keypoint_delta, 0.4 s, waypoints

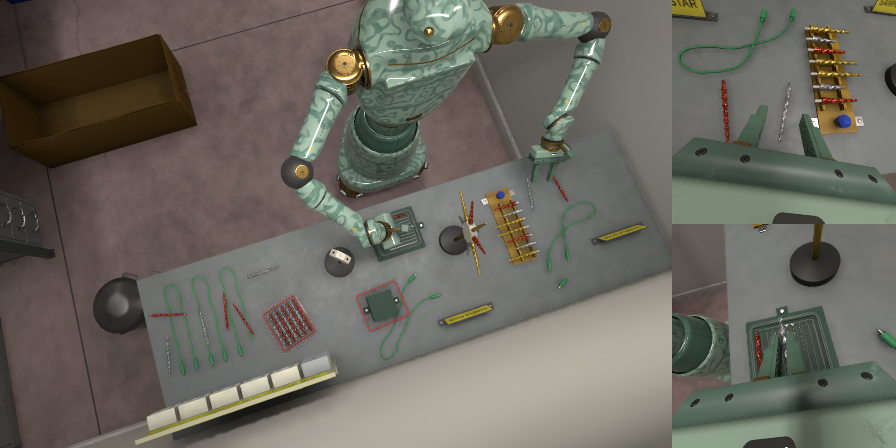R 239 1385 254, 63 75 20, 31 0 -95, 8. L 731 1378 433, 5 74 -67, -100 0 -8, 46. Base. Camera 1463, 1 98 19, 100 -1 0

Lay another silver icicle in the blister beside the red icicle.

R502515500502500495499500503 L498518486517500501481500498
